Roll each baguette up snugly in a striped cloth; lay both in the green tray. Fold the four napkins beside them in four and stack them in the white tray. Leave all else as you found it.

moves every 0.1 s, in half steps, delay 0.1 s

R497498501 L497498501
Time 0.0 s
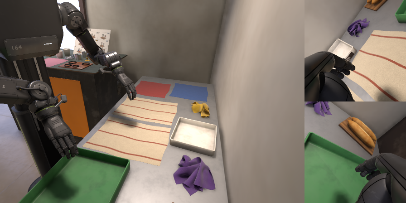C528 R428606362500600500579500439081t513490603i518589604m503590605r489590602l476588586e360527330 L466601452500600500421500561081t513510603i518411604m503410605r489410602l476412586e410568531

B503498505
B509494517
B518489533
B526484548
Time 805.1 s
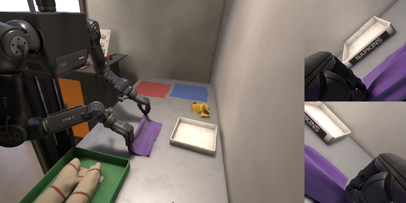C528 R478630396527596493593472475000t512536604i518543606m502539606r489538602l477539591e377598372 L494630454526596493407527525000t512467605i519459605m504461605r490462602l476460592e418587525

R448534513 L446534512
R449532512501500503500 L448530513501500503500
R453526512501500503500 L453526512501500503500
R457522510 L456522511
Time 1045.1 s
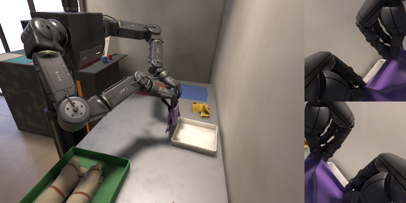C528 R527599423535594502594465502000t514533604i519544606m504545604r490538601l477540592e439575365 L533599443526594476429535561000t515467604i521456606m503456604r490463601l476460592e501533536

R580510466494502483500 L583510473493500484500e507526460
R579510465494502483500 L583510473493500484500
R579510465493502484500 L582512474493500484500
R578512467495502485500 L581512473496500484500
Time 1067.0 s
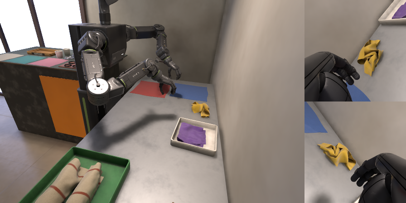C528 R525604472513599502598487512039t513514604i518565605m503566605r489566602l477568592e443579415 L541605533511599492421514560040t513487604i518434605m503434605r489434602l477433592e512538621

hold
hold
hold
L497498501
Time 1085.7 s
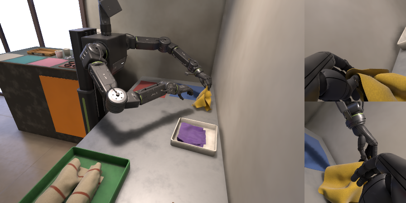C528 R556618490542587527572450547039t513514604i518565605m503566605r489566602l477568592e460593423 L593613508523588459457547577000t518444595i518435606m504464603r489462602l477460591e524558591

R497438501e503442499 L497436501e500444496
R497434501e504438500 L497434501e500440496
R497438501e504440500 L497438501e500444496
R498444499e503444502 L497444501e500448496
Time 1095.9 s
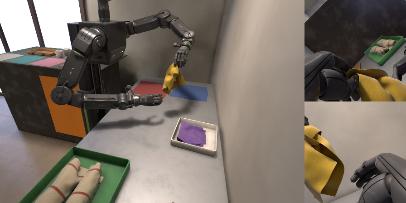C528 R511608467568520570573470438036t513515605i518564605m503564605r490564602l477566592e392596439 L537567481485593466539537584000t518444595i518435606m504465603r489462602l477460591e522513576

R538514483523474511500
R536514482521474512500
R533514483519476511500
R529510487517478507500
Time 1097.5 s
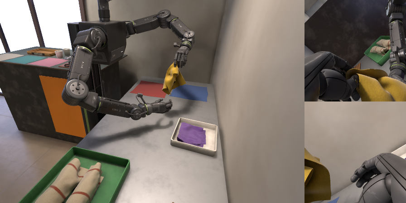C528 R522612462546507589589491455036t513515605i518564605m503564605r490564602l477566592e419579414 L537567481485593466539537584000t518444595i518435606m504465603r489462602l477460591e521513577

hold
hold
R501498505
R502498508
R505496515
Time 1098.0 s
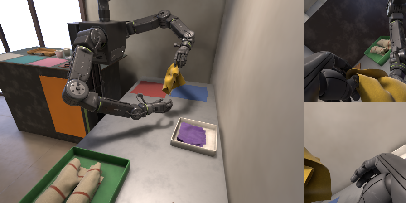C528 R522612463545507589589491455036t513515605i518564605m503564605r490564602l477566592e419580414 L537567481485593466539537584000t518444595i518435606m504465603r489462602l477460591e521513577

R509494519
R513494526
R517492531
R517492533
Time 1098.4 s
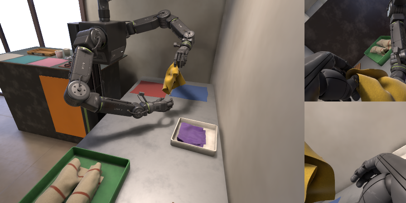C528 R524612466545507589589491455036t513515605i518564605m503564605r490564602l477566592e420581415 L537567481485593466539537584000t518444595i518435606m504465603r489462602l477460591e521513577

R518492536
R516492535
R515492534
R512492530
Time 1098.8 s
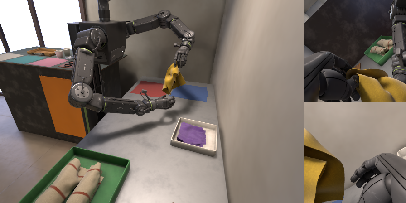C528 R528611471545507589589491455036t513515605i518564605m503564605r490564602l477566592e422585418 L537567481485593466539537584000t518444595i518435606m504465603r489462602l477460591e521513577

R509492528
R507494523
R505496519
R503496515
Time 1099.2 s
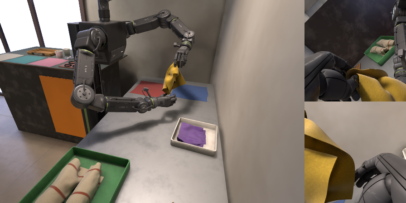C528 R529610475545507589589491455036t513515605i518564605m503564605r490564602l477566592e423588421 L537567481485593466539537584000t518444595i518435606m504465603r489462602l477460591e521513577

hold
R499498506
hold
hold
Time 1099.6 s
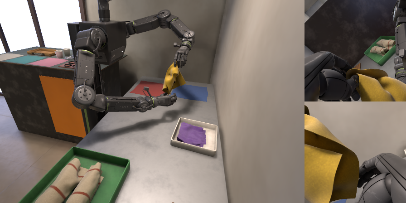C528 R530609477546507589589491455036t513515605i518564605m503564605r490564602l477566592e423589422 L537567481485593466539537584000t518444595i518435606m504465603r489462602l477460591e521513577

hold
R499498502t500506500i500496500m500495500r500495500l500496500
hold
Rt500505500i500496500m500495500r500495500
Rt500505500i500496500m500495500r500495500l500496500
Rt500504500m500495500r500495500l500496500
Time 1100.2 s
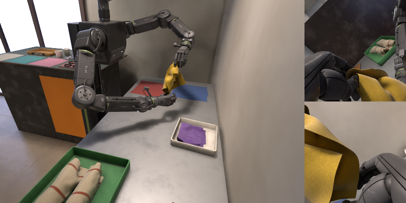C528 R530609477546507589589491455027t513520605i518560605m503559605r490559602l477562592e424589422 L537567481485593466539538584000t518444595i518435606m504465603r489462602l477460591e521513577

Rt500505500i500497500m500495500r500495500l500495500
Rt500504500i500497501m500495500r500495500l500494500
Rt500505500i500497501m500495500r500495500l500494500
Rt500505500i500495500m500495500r500495500l500494500
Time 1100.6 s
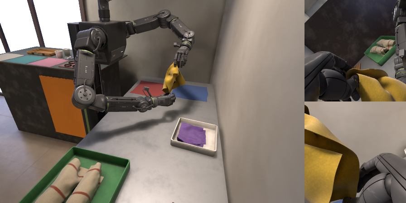C528 R530609477546507589589491455016t513525605i518556605m503553605r490553602l476556592e424589422 L537567481485593466539538584000t518444595i518435606m504465603r489462602l477460591e521513577

Rt500505500i500493500m500495500r500495500l500494500
Rt500505500i500494500m500495500r500495500l501494500
Rt500505500i500494500m500495500r500495500l501493500
Rt499505500i500493500m500495500r500494500l500494499
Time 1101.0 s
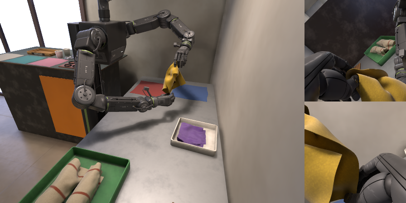C528 R530609477546507589589491455004t513531605i518549606m503546605r489547602l477549592e424589422 L537567481485593466539538584000t518444595i518435606m504465603r489462602l477460591e521513577

Rt499506500i500493499m500495500r500494500l500494499
Rt500507499i500492498m500494500r500495500l500496500
Rt500510497m500497499
Rt501521493i499490496m501494496
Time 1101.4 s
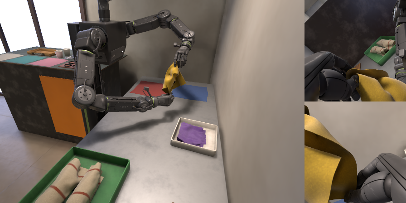C528 R530609477546507589589491455000t513531606i518544606m503542607r489540603l477541592e424589422 L537567481485593466539538584000t518444595i518435606m504465603r489462602l477460591e521513577

Rt503530488i498485494m501492495
Rt503532486i498484493m501491495
hold
hold
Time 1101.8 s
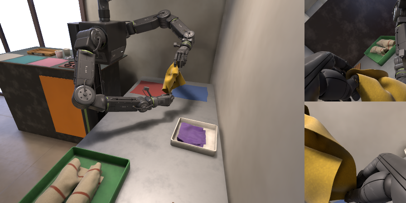C528 R530609477546507589589491455000t512533606i518543606m504542606r489539603l477540592e424589422 L537567481485593466539538584000t518444595i518435606m504465603r489462602l477460591e521513577

hold
hold
hold
hold
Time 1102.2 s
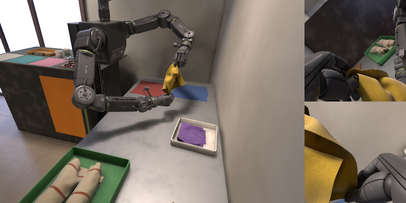C528 R530609477546507589589491455000t512533606i517543606m505542606r489539603l477540592e424589422 L537567481485593466539538584000t518444595i518435606m504465603r489462602l477460591e521513577

hold
hold
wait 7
B499500495
B498501482
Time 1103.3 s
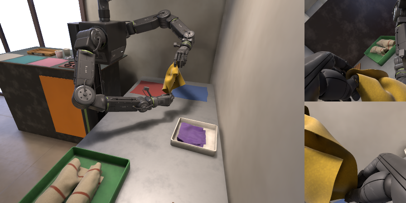C528 R530609477546507589589491455000t512533606i517543606m505542606r489539603l477540592e424589422 L537567481484593466539538584000t518444595i518435606m504465603r489462602l477460591e521513577

B496503464
B494505449
B493505441
B493504442
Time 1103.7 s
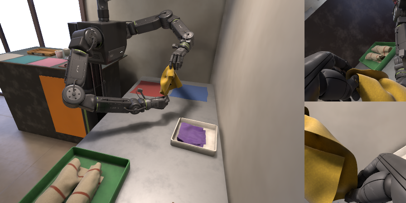C528 R521609466556507583583491445000t512533606i517543606m506542606r489539603l477540592e411589424 L528567469481593468549538579000t518444595i518435606m504465603r489462602l477460591e524513568

B494504451
B496503466
B499501485
B500500497
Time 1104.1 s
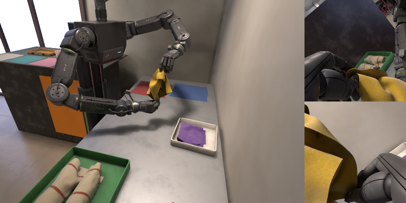C528 R509609455566507575575491435000t512533606i517543606m506542606r489539603l477540592e394589428 L517567457477593471559537572000t518444595i518435606m504465603r489462602l477460591e526513554

B500500499
B499500497
B499500495
B499501493
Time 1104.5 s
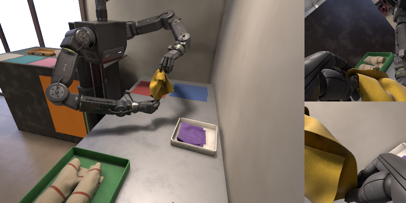C528 R509609454566507574575491434000t512533606i517543606m506542606r489539603l477540592e393589428 L517567457476593471559538571000t518444595i518435606m504465603r489462602l477460591e526513553

B499501492
B499501491
B499501489
B499501488
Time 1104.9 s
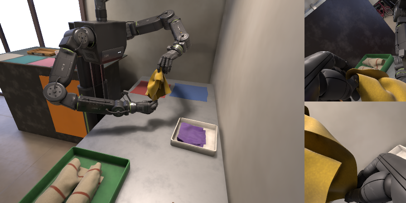C528 R507609453568507573573491432000t512533606i517543606m506542606r489539603l477540592e390589429 L515567455476593471561538570000t518444595i518435606m504465603r489462602l477460591e526513551

B498501487
B498501486
B498501485
B498501484
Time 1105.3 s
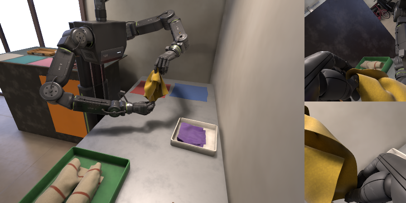C528 R503609450571507570570491429000t512533606i517543606m506542606r489539603l477540592e385589431 L511567451475593472564537567000t518444595i518435606m504465603r489462602l477460591e526513547

B498501483
B498501483
B498501483
B498502483
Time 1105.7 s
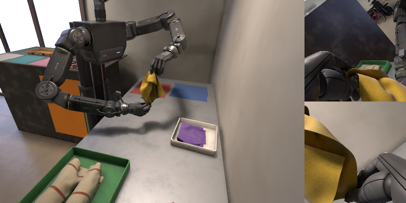C528 R498609446575507566567491426000t512533606i517543606m506542606r489539603l477540592e380589433 L506567447473593474567537564000t518444595i518435606m504465603r489462602l477460591e526513543

B498502482
B498501482
B498501482
B498501483
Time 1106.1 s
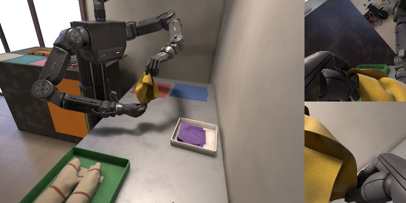C528 R492609443578507562562491422000t512533606i517543606m505542606r489539603l477540592e374589436 L501567444472593475571538560000t518444595i518435606m504465603r489462602l477460591e526513538

B498502483
B498502484
B498501484
B498501485
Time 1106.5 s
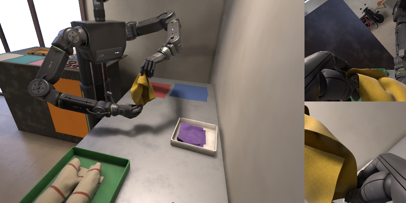C528 R487609440581507558558491419000t512533606i517543606m505542606r489539603l477540592e368589440 L495567440471593477573537557000t518444595i518435606m504465603r489462602l477460591e525513533

B499501486
B499501487
B499501488
B498501490
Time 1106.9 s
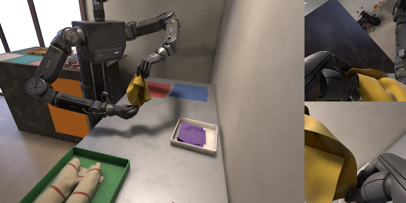C528 R483609437583507555555491417000t512533606i517543606m505542606r489539603l477540592e364589442 L491567438470593478576537553000t518444595i518435606m504465603r489462602l477460591e525513529

B499500491
B499500492
L499498502 B499501493
B499501495
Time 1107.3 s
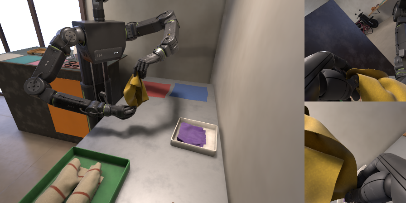C528 R480609436585507552553491416000t512533606i517543606m505542606r489539603l477540592e361589444 L488567436469593479577537551000t518444595i518435606m504465603r489462602l477460591e524513526

B500500497
hold
hold
hold
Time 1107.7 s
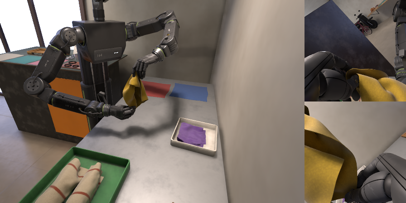C528 R479609436585507552552491415000t512533606i517543606m505542606r489539603l477540592e360589445 L487567436469593479578538551000t518444595i518435606m504465603r489462602l477460591e524513525

hold
hold
hold
hold
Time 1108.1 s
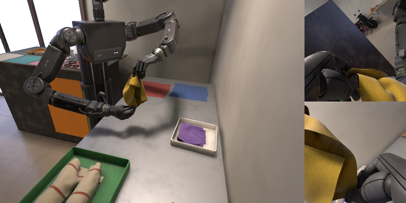C528 R479609436585507552552491415000t512533606i517543606m505542606r489539603l477540592e360589445 L487567436469593479578538551000t518444595i518435606m504465603r489462602l477460591e524513525

hold
hold
hold
hold
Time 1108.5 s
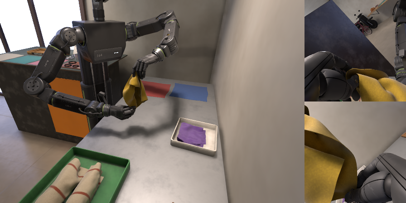C528 R479609436585507552552491415000t512533606i517543606m505542606r489539603l477540592e360589445 L487567436469593479578537551000t518444595i518435606m504465603r489462602l477460591e524513525

hold
hold
hold
hold
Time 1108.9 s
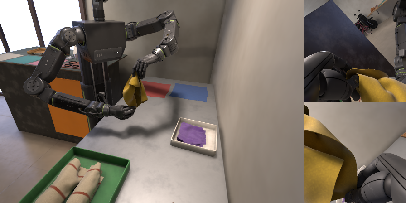C528 R479609436585507552552491415000t512533606i517543606m505542606r489539603l477540592e360589445 L487567436469593479578538551000t518444595i518435606m504465603r489462602l477460591e524513525

hold
hold
hold
hold
hold
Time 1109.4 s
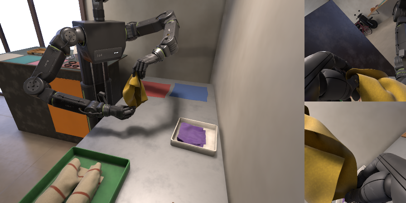C528 R479609436585507552552491415000t512533606i517543606m505542606r489539603l477540592e360589445 L487567436469593479578538551000t518444595i518435606m504465603r489462602l477460591e524513525

R499490502e503490499 L500490504e499494497
R499474502e503476499 L500474504e499478497
R501454503e501458498 L501454503e499460497
R500440504e501448498 L498440503e498448499
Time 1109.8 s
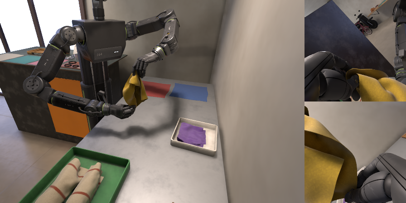C528 R479607436585507552552491415000t512533606i517543606m505542606r489539603l477540592e360588445 L487565436469593479578538551000t518444595i518435606m504465603r489462602l477460591e524511525

R500434504e501444498 L498434503e498442499
R498436503e501444498 L498436503e498444499
R499448502e504446498 L501448503e499450497
R499468502e505458499 L501468503e500466496
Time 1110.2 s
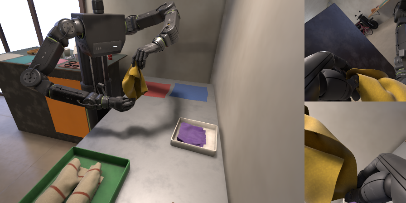C528 R479597436585507552552491415000t512533606i517543606m505542606r489539603l477540592e359579445 L487554436469593479578537551000t518444595i518435606m504465603r489462602l477460591e524502525

R501484503
hold
hold
hold
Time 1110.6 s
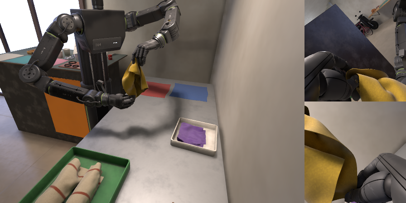C528 R479594436585507552552491415000t512533606i517543606m505542606r489539603l477540592e360574445 L487552436469593479578537551000t518444595i518435606m504465603r489462602l477460591e524498525

hold
hold
hold
hold
